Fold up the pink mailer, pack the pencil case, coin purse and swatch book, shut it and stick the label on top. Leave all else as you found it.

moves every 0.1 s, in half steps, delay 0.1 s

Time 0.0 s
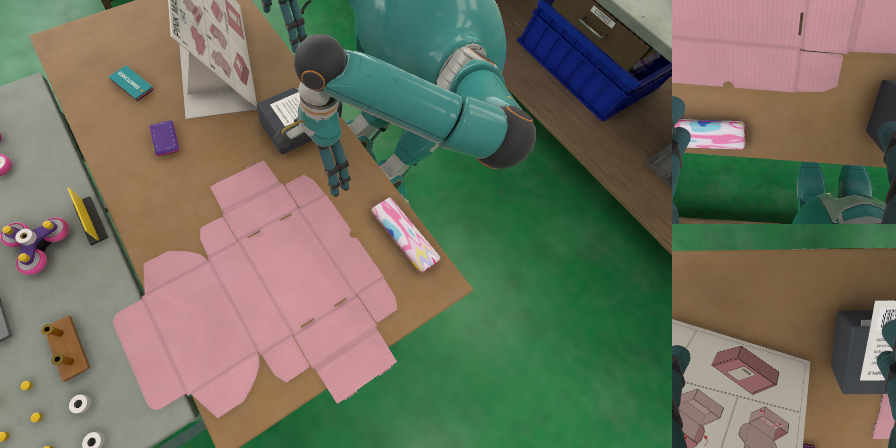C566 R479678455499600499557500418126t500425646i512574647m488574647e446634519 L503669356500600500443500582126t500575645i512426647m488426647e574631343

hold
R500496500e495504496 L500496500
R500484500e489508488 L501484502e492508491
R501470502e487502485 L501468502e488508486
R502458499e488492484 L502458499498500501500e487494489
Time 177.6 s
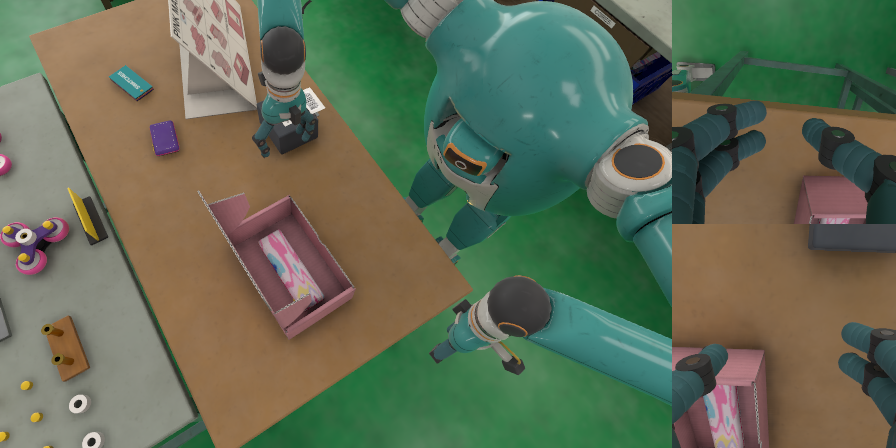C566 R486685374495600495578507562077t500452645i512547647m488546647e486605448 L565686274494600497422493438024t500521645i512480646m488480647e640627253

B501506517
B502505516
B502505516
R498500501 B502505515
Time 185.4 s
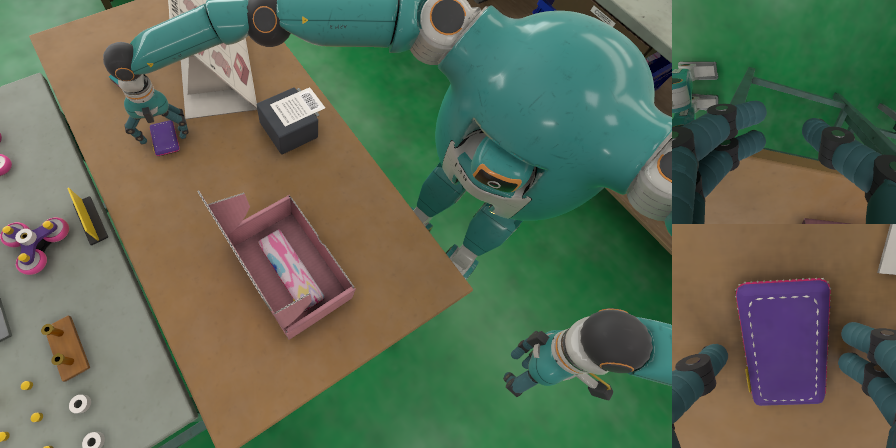C566 R405719403498600499594502534077t500452645i512547647m488546647e478643414 L591686265494600496432493427024t500521645i512480646m488480647e669627255

R500510500
Rm500501500
hold
hold
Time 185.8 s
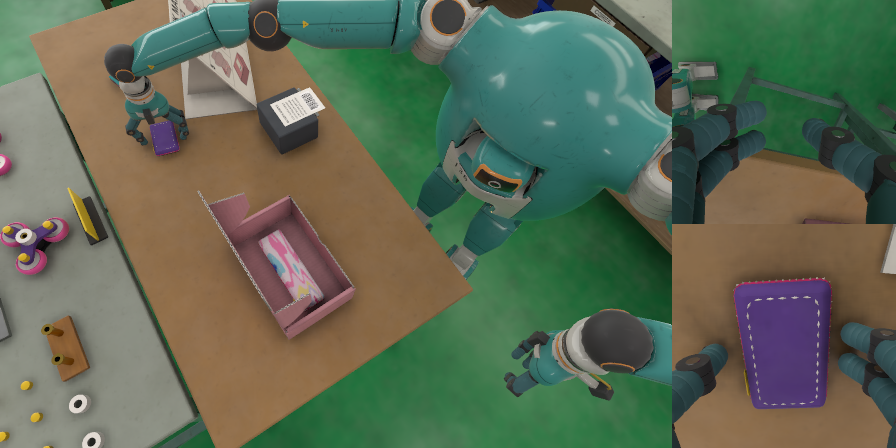C566 R405720403498600500594502534077t500452645i512546646m488546646e478644413 L591686265494600496432493427024t500521645i512480646m488480647e669627255

R500506500i500501500m500502500
R500504500t500504500i500496500m500496500
Rt500512500i500488500m500488500
R497504499i500488500m500488500
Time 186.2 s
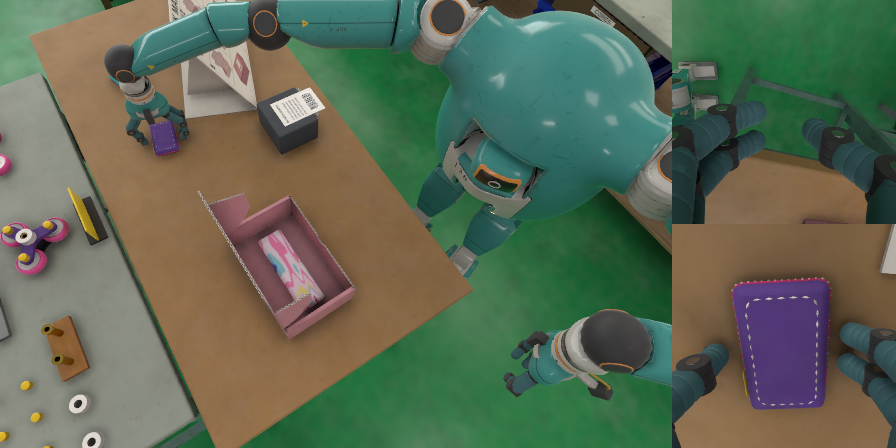C566 R406720403499600500594501534070t500456645i512544646m488544646e478644413 L591686265494600496432493427024t500521645i512480646m488480647e669627255

Rt500512500i500488500m500488500
Rt500503500i500498500m500498500
Rt500513498i500490499m500490499
Rt500525493i500480496m500480496
Rt500532488i500473493m500473493
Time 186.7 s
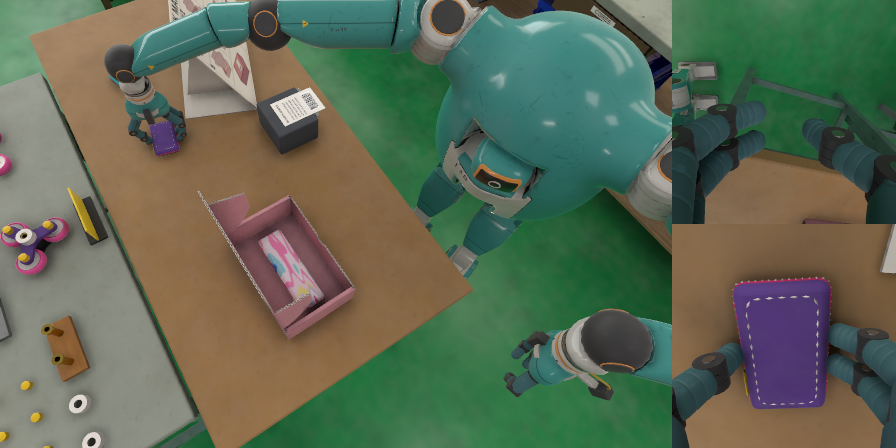C566 R406720403498600500594502534053t500466645i512536646m488536646e478644413 L591686265494600496432493427024t500521645i512480646m488480647e669627255

Rm500473493
Rt500532488i500471492m500471492
R497500499
R497490499
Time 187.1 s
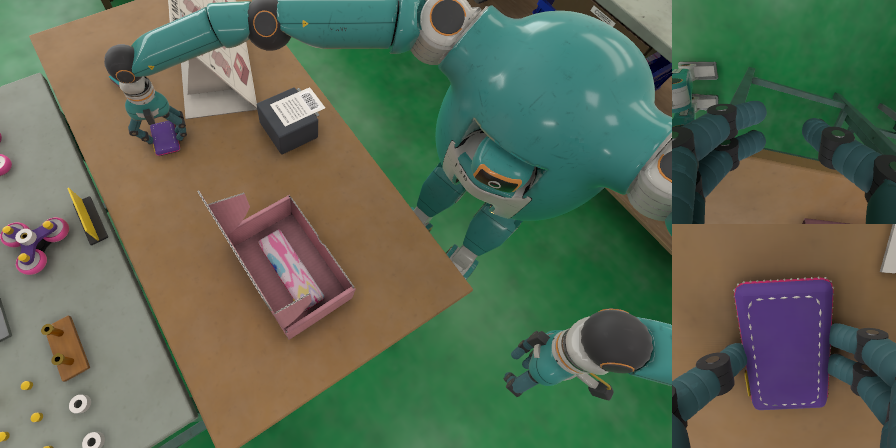C566 R405720403498600500594502534051t500467645i512536646m488536646e478644413 L591686265494600496432493427024t500521645i512480646m488480647e669627255

R498476501
R501452502
R504434495
R521424484500498500500
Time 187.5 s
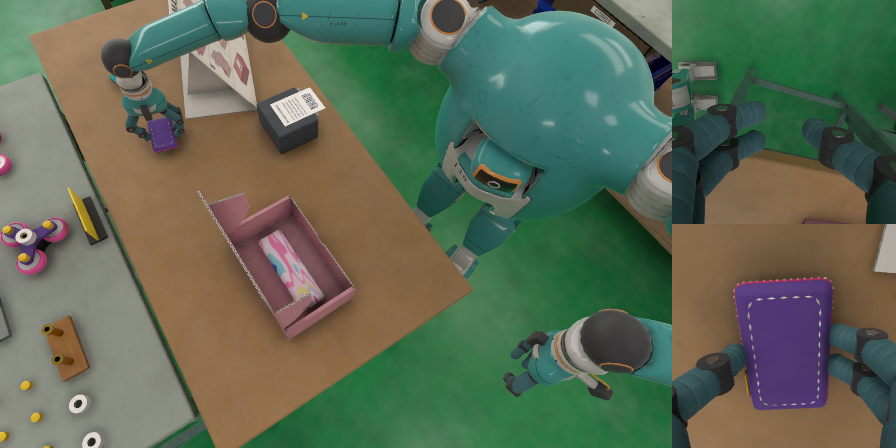C566 R405713402498600499594502534051t500467645i512536646m488536646e478636417 L591686265494600496432493427024t500521645i512480646m488480647e669627255

R542424469500496500500
R559426457500494500500e521412553
R568432450500494500500
R575440446500494500500
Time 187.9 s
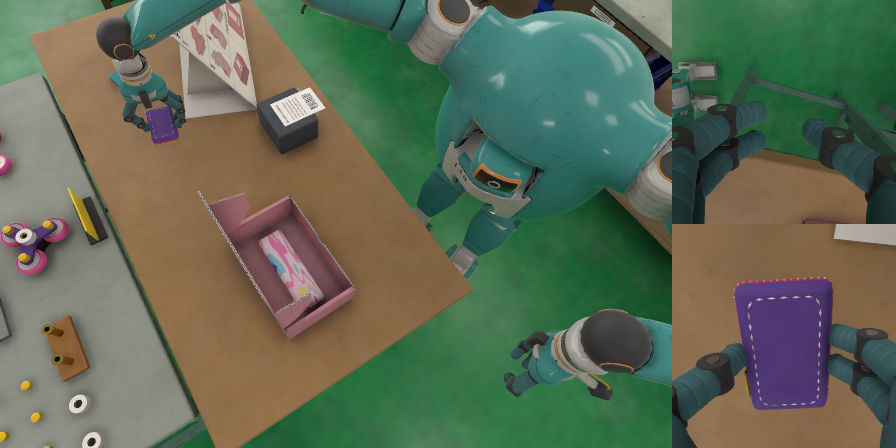C566 R415697395497600499593503538051t500467645i512536646m488536646e482619427 L591686265494600496432493427024t500521645i512480646m488480647e669627255

R581450445500492500500
R586462444499492498500
R591476446499492498500
R596490446501492497500
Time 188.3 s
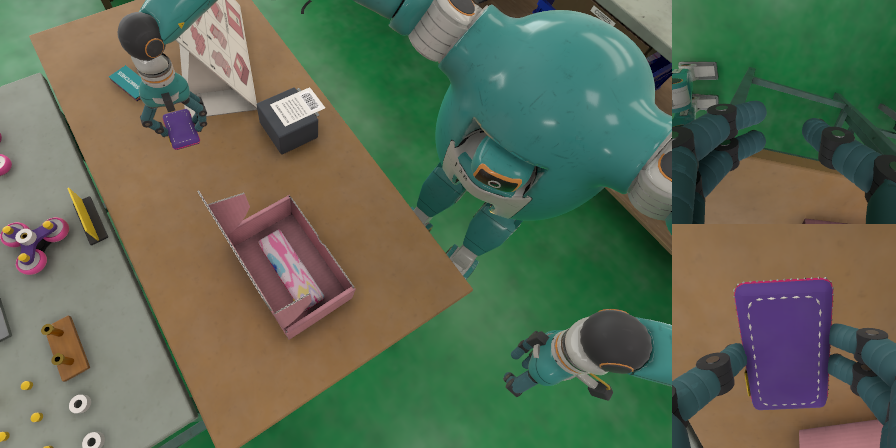C566 R433687383496600498591504542051t500467645i512536646m488536646e486613435 L591686265494600496432493427024t500521645i512480646m488480647e669627255

R598500446500492500500
R598506449500492500500e506488503
R598508449499492498500
R598508449499492498500
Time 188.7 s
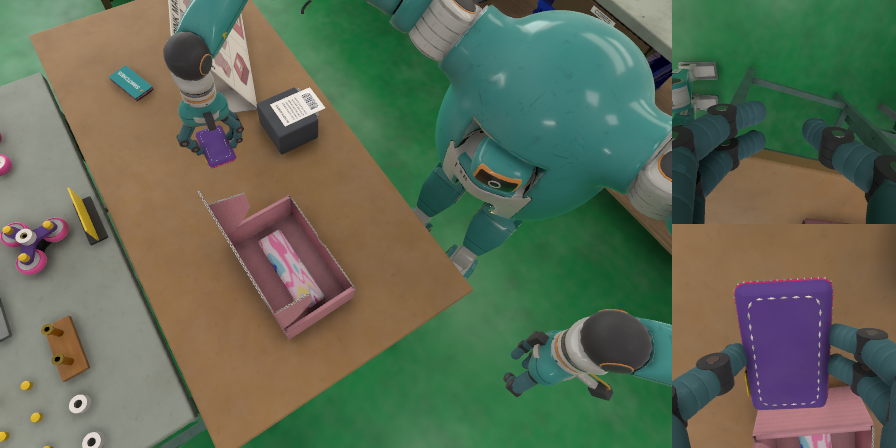C566 R456688370496600498587504548051t500467645i512536646m488536646e488611436 L591686265494600496432493427024t500521645i512480646m488480647e669627255

R598506449500492500500
R601506454500492500500
R602502461499492498500e500482475
R600492478499494498500
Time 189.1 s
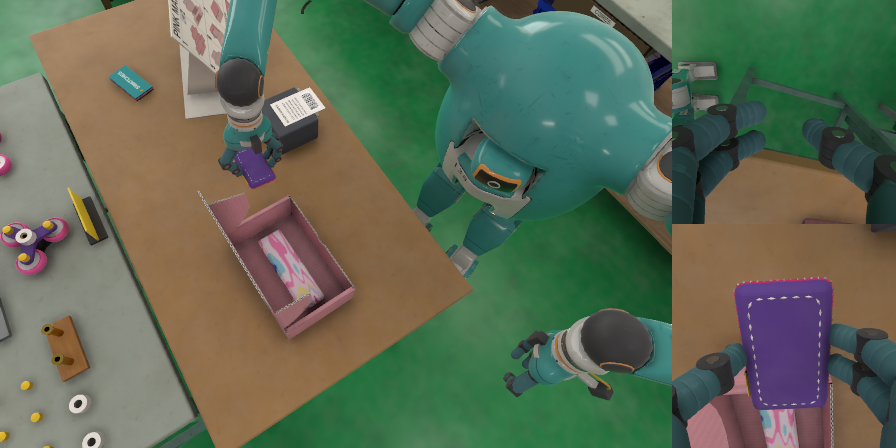C566 R478689360496600498584505553051t500467645i512536646m488536646e487608432 L591686265494600496432493427024t500521645i512480646m488480647e669627255

R596482491500496500500
R591484474
R586494444499498498500
R579502421e500466399
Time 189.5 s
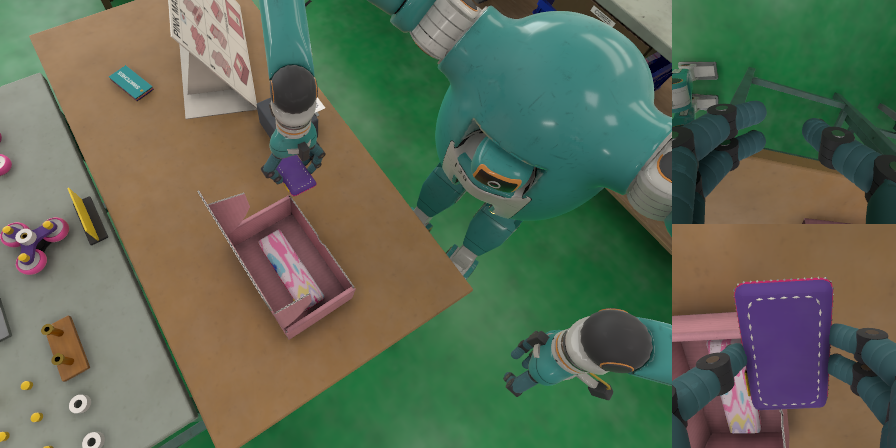C566 R495686355495600497583506555051t500467645i512536646m488536646e487604424 L591686265494600496432493427024t500521645i512480646m488480647e669627255

R566506414500498500500
R534510407500498500500
R499516404
R463520406
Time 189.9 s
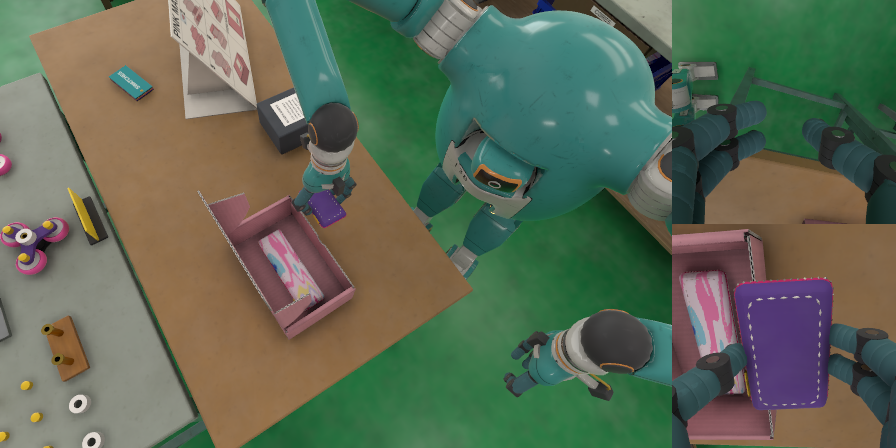C566 R505688334496600498583505556051t500467645i512536646m488536646e488601400 L591686265494600496432493427024t500521645i512480646m488480647e669627255

R443522420
R460514454e500516468
R485504486498498501500e502500492
hold
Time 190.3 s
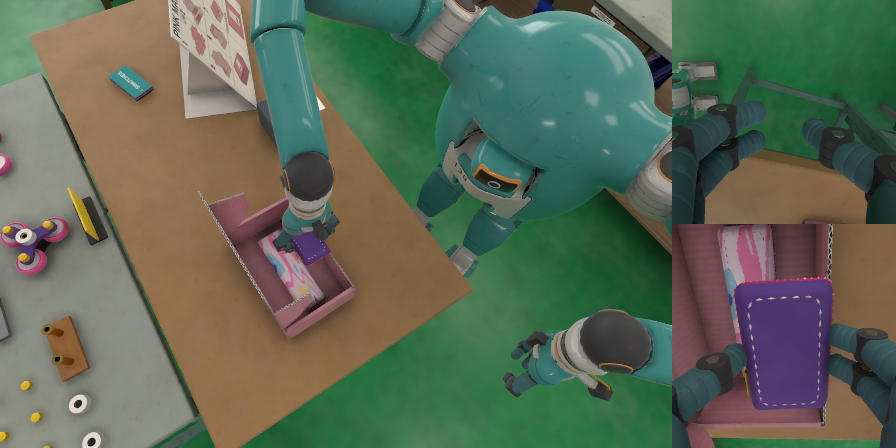C566 R497691323496600498582505556051t500467645i512536646m488536646e489604391 L591686265494600496432493427024t500521645i512480646m488480647e669627255

hold
R485524490501500497500
R470548480503500494500
R468556479503500494500
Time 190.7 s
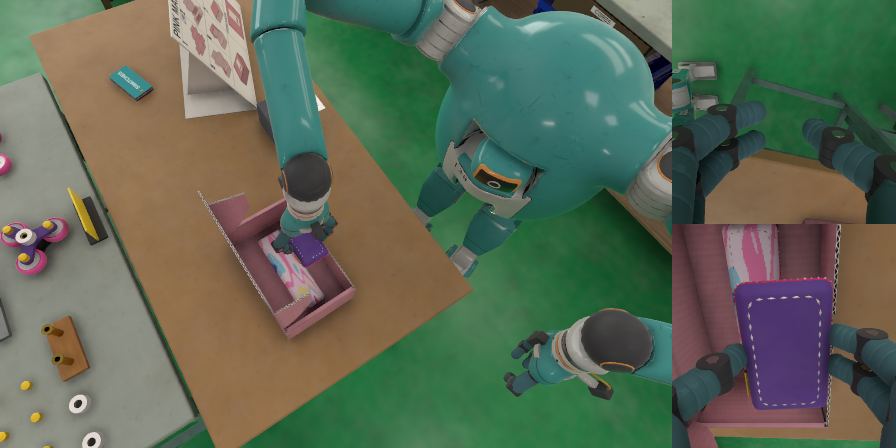C566 R495694321497600498582503557051t500467645i512536646m488536646e488608389 L591686265494600496432493427024t500521645i512480646m488480647e669627255

R474550483502498496500
R481546488
R487542489
R489536493
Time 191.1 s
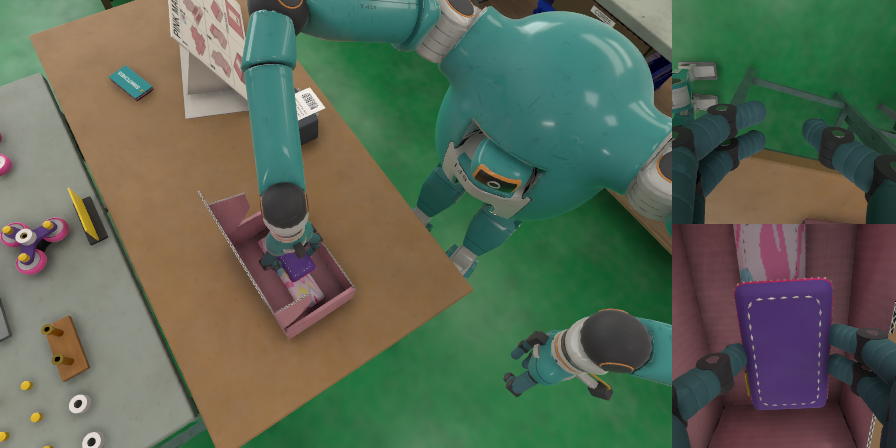C566 R490705318500600500582500557051t500467645i512536646m488536646e487615384 L591686265494600496432493427024t500521645i512480646m488480647e669627255

R493530495
R496524498
R500518500
R500516500
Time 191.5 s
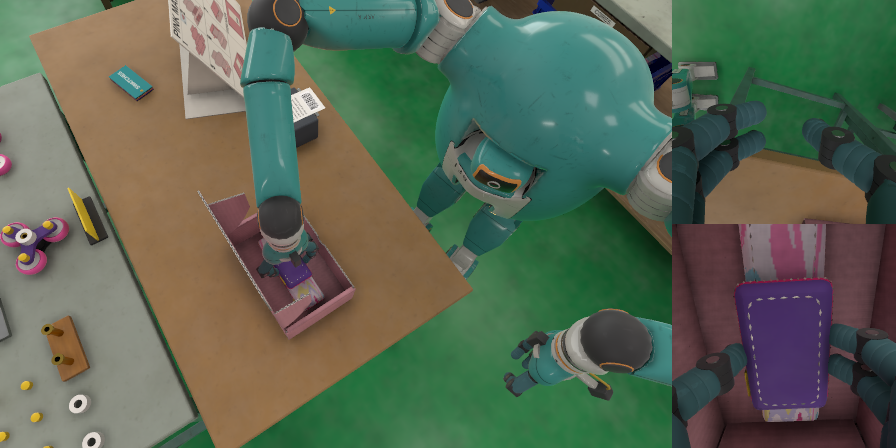C566 R489711317500600500582500557051t500467645i512536646m488536646e487618382 L591686265494600496432493427024t500521645i512480646m488480647e669627255

R500514500t500524493i500478495m500477495
R499508498t500508498i500492499m500492499
Rt500499500i500501500m500501500
R500500500t500498500i500502500m500502500
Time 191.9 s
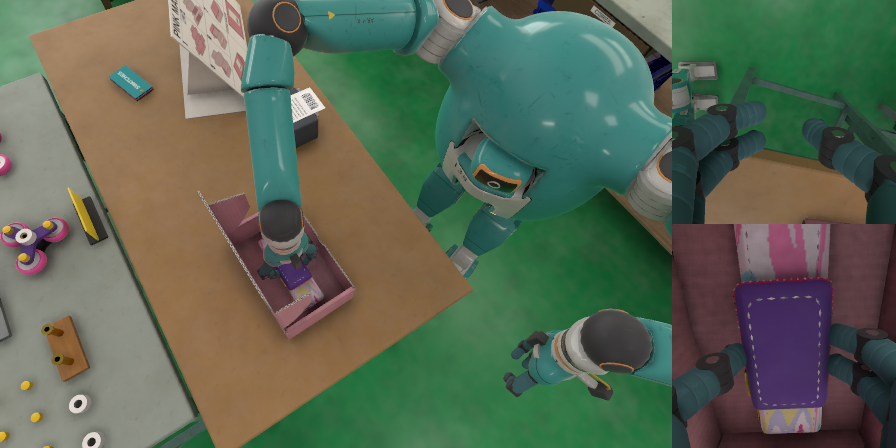C566 R489713317500600500582500557053t500466645i512536646m488536646e486619382 L591686265494600496432493427024t500521645i512480646m488480647e669627255

Rt500498500i500504500m500504500
Rt500497500i500504500m500504500
Rt500490500i500508500m500508500
Rt500492500i500504500m500504500
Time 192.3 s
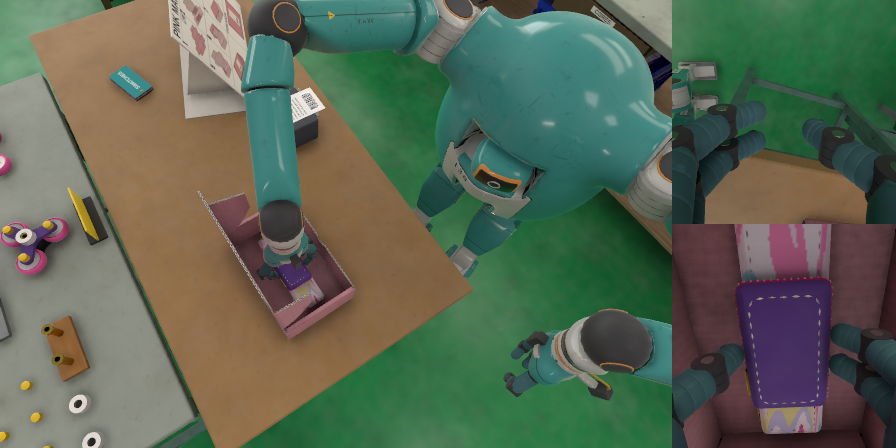C566 R489713317500600500582500557061t500463645i512540646m488540646e486619382 L591686265494600496432493427024t500521645i512480646m488480647e669627255

hold
hold
hold
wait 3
R500486500
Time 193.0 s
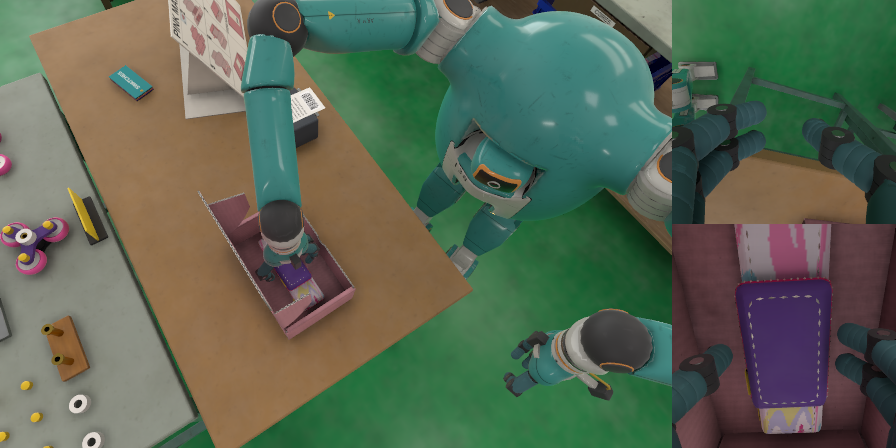C566 R489713317500600500582500557071t500456645i512544646m488544646e486619382 L591686265494600496432493427024t500521645i512480646m488480647e669627255

R500468500e505478504
R503452501
R507444505
R520434514499500503500
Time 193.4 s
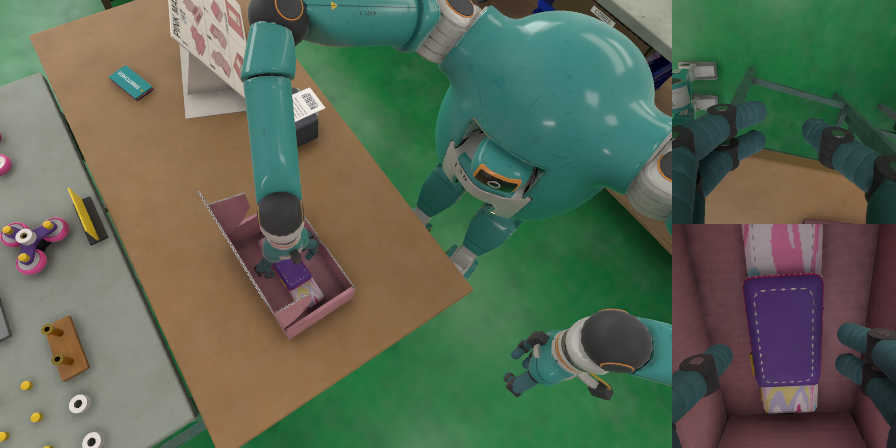C566 R489704317500600500582500557071t500456645i512544646m488544646e487614384 L591686265494600496432493427024t500521645i512480646m488480647e669627255

R531426526498500504500t500497500i500502500m500502500
R537430548494496506500
R535444570495490507500
R523464588498484504500
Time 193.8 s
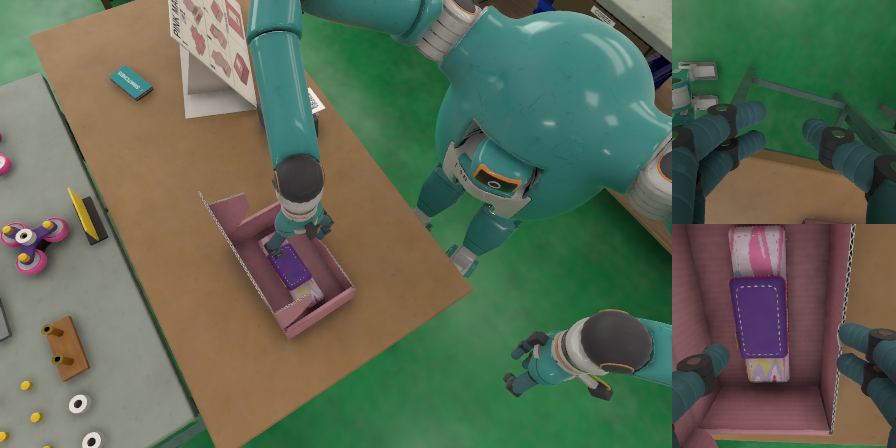C566 R497690327495600496580507560075t500453645i512545646m488545646e488604397 L591686265494600496432493427024t500521645i512480646m488480647e669627255

R505478598500480500500e494488602
R497486603501478497500e497498612
R497488596501478497500
R499494563501486497500
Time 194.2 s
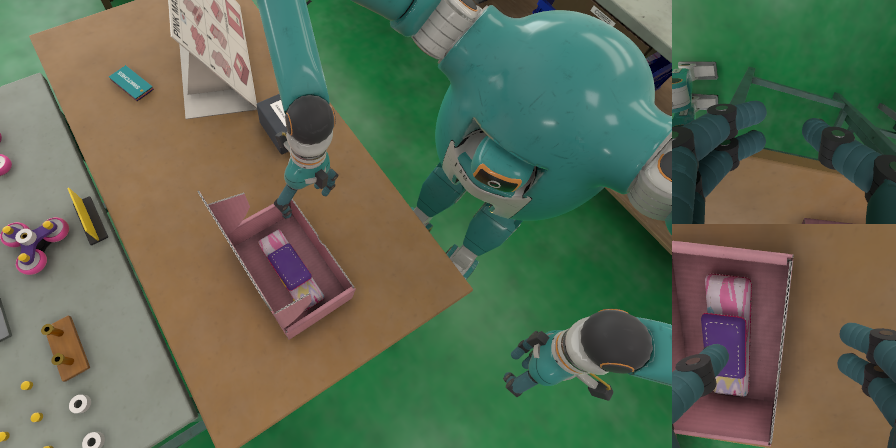C566 R497686348496600494569507572075t500453645i512545646m488545646e487603420 L591686265494600496432493427024t500521645i512480646m488480647e669627255

hold
R500500500
hold
hold
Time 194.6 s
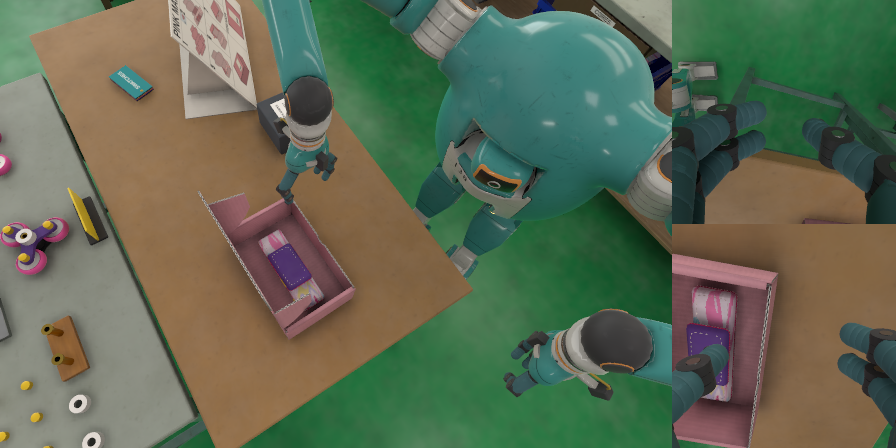C566 R497686351497600494568507573075t500453645i512545646m488545646e487604423 L591686265494600496432493427024t500521645i512480646m488480647e669627255

B500498500
B499495500
B497491500
B496487500
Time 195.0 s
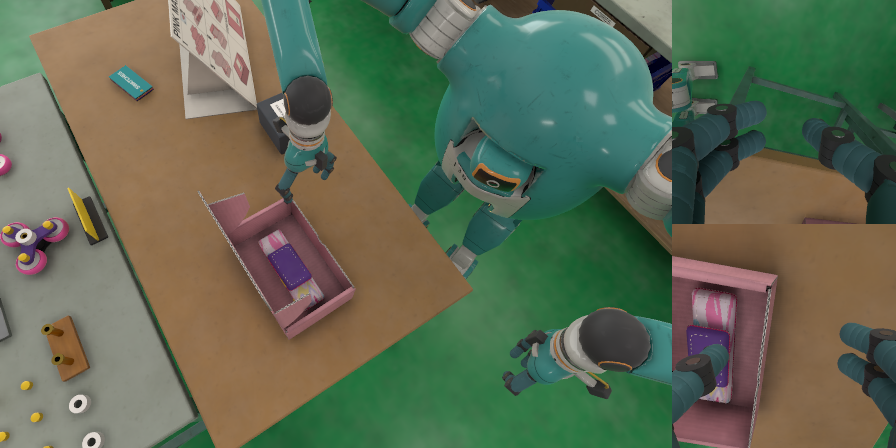C566 R496686353497600494568506573075t500453645i512545646m488545646e486604425 L590686267494600496432493427024t500521645i512480646m488480647e668627257

B496483500
B495480500
B494477500
B494474500
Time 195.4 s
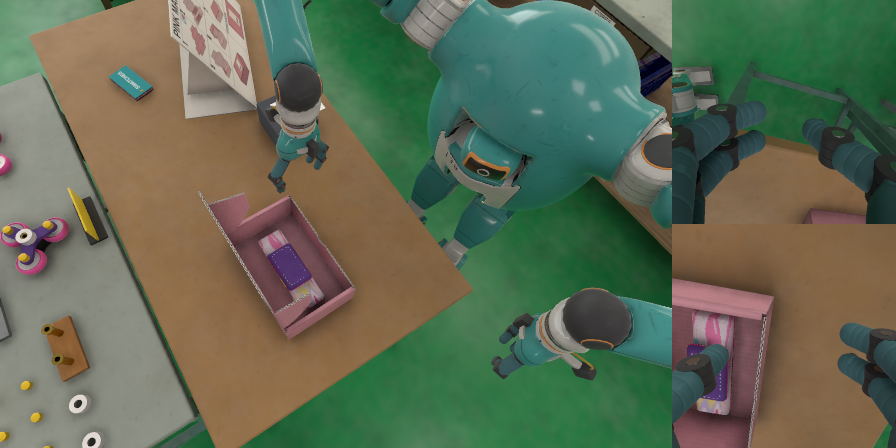C566 R491686361497600494568506573075t500453645i512545646m488545646e481604432 L585686275494600496432493427024t500521645i512480646m488480647e663627264

B493471500
B492469500
B492467500
B491465500
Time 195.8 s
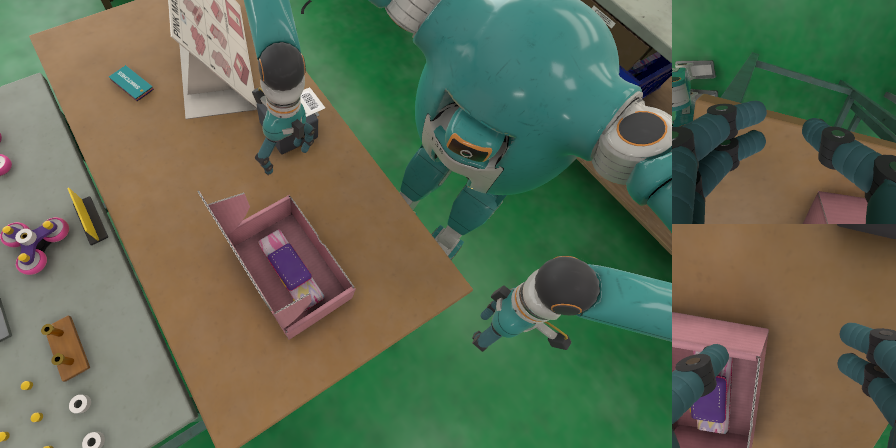C566 R484686371497600494568506573075t500453645i512545646m488545646e474604443 L578686285494600496432493427024t500521645i512480646m488480647e655627275

B491463500
B490462500
B490461500
B490461500
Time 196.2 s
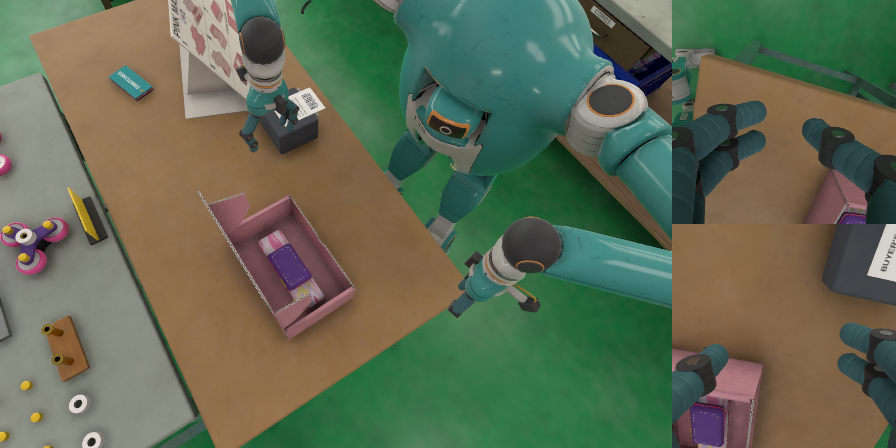C566 R475686385497600494568506573075t500453645i512545646m488545646e465604457 L569686299494600496432493427024t500521645i512480646m488480647e646627289

B491461500
B491461500
B490462500
B490463500
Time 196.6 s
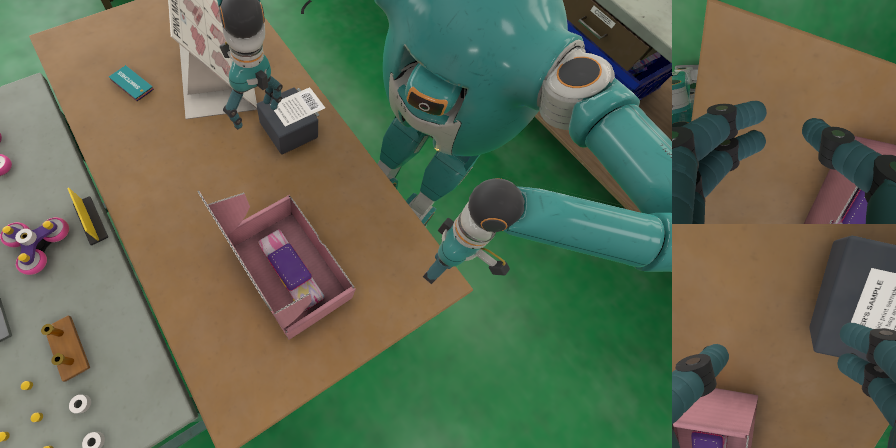C566 R464686401497600494568506573075t500453645i512545646m488545646e455604472 L558686315494600496432493427024t500521645i512480646m488480647e637627304

B491464500
B492466500
B492469500
B493471500
